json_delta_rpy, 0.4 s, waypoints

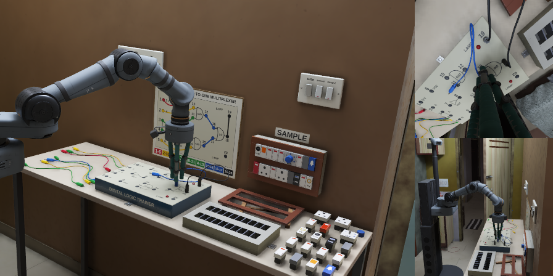R 590 -325 89, 0 0 -100, -7 -100 0, 22. Base. Camera -688 -1132 682, 84 46 -28, 49 -87 7

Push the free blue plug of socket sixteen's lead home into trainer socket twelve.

{"arm": {"position": {"x": -0.1, "y": 2.6, "z": 67.8}, "rotation": {"roll": 1.5, "pitch": -0.3, "yaw": 0.0}}}
